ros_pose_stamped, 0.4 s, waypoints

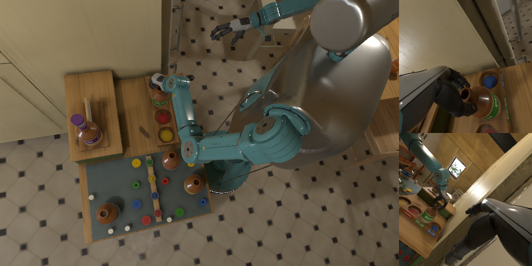R 354 -201 311, 33 34 -88, 62 63 48, 96, tips 15 -12 123, 21 106 124, 4 106 125. L 481 94 151, 0 2 -100, -99 11 0, 41, tips 15 -19 124, 24 -75 126, 7 -75 125. Base. Camera 165 535 1194, 4 -33 -94, -83 -54 15
right_pose: {position: {x: 0.3541, y: -0.2014, z: 0.3112}, orientation: {x: 0.368, y: 0.897, z: 0.228, w: 0.092}}
right_gripper: {position: 0.0960}
right_thumb: {thumb_x: 0.0150, thumb_y: -0.0121, thumb_z: 0.1231}
right_index: {index_x: 0.0212, index_y: 0.1057, index_z: 0.1242}
right_middle: {middle_x: 0.0041, middle_y: 0.1064, middle_z: 0.1253}
left_pose: {position: {x: 0.4807, y: 0.0943, z: 0.1512}, orientation: {x: -0.666, y: 0.746, z: 0.007, w: 0.008}}
left_gripper: {position: 0.0409}
left_thumb: {thumb_x: 0.0150, thumb_y: -0.0190, thumb_z: 0.1243}
left_index: {index_x: 0.0242, index_y: -0.0751, index_z: 0.1257}
left_middle: {middle_x: 0.0066, middle_y: -0.0747, middle_z: 0.1255}
base: {forward: 0.0000, left: 0.0000, turn_left: 0.000}

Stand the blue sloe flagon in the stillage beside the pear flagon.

right_pose: {position: {x: 0.3540, y: -0.2014, z: 0.3113}, orientation: {x: 0.368, y: 0.897, z: 0.228, w: 0.092}}
right_thumb: {thumb_x: 0.0150, thumb_y: -0.0120, thumb_z: 0.1231}
right_index: {index_x: 0.0212, index_y: 0.1056, index_z: 0.1243}
right_middle: {middle_x: 0.0040, middle_y: 0.1063, middle_z: 0.1253}
left_pose: {position: {x: 0.4785, y: 0.1040, z: 0.1906}, orientation: {x: -0.666, y: 0.746, z: 0.007, w: 0.007}}
left_gripper: {position: 0.0617}
left_thumb: {thumb_x: 0.0151, thumb_y: -0.0088, thumb_z: 0.1243}
left_index: {index_x: 0.0242, index_y: -0.0850, index_z: 0.1257}
left_middle: {middle_x: 0.0066, middle_y: -0.0857, middle_z: 0.1255}
base: {forward: -0.0002, left: 0.0002, turn_left: 0.000}
